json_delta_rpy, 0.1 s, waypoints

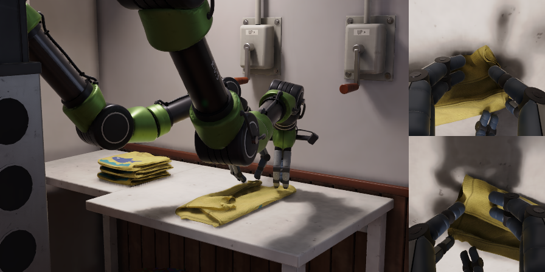R 712 -38 40, 0 5 -100, -88 -48 -2, 31, tips 0 -24 146, 12 24 147, -12 24 147. L 705 58 39, 0 -4 -100, 90 -45 2, 30, tips 0 24 146, 12 -23 147, -12 -23 147. Base. Camera -561 -830 431, 76 62 -18, 63 -77 -1

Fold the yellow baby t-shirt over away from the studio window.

{"right": {"position": {"x": -2.1, "y": -3.1, "z": -5.1}, "rotation": {"roll": -0.7, "pitch": 0.4, "yaw": -1.3}, "thumb": {"thumb_x": 0.0, "thumb_y": -0.9, "thumb_z": 0.0}, "index": {"index_x": 0.0, "index_y": 0.3, "index_z": 0.0}, "middle": {"middle_x": 0.0, "middle_y": 0.3, "middle_z": 0.0}}, "left": {"position": {"x": -0.3, "y": -1.2, "z": -3.9}, "rotation": {"roll": 0.2, "pitch": 0.2, "yaw": 1.8}, "grip": 0.26, "thumb": {"thumb_x": 0.0, "thumb_y": 1.0, "thumb_z": 0.0}, "index": {"index_x": 0.0, "index_y": -1.0, "index_z": 0.0}, "middle": {"middle_x": 0.0, "middle_y": -1.0, "middle_z": 0.0}}, "base": {"forward": 0.0, "left": 0.6, "turn_left": 0.0}}
